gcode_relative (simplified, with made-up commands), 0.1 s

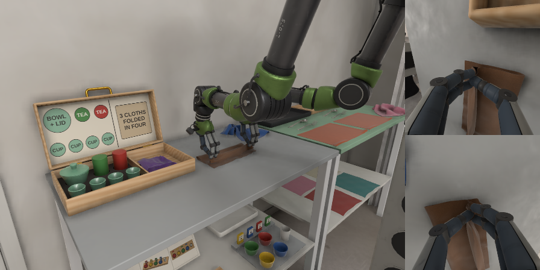R 523 -111 886, -21 0 -98, -98 4 21, 0, tips 0 -7 146, 12 5 147, -12 5 146. L 524 112 888, -42 -1 -91, 91 0 -42, 0, tips 0 3 141, 12 -4 145, -12 -5 145. Base. Camera -192 709 1290, 75 -58 -32, -61 -79 -1

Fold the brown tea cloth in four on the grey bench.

T1 G91 G1 X0.2 Y0.1 Z-1.1 A0.1 B-0.8 C0.0 S0.0
T2 G91 G1 X1.8 Y-0.1 Z-1.7 A0.5 B-1.8 C0.0 S0.0
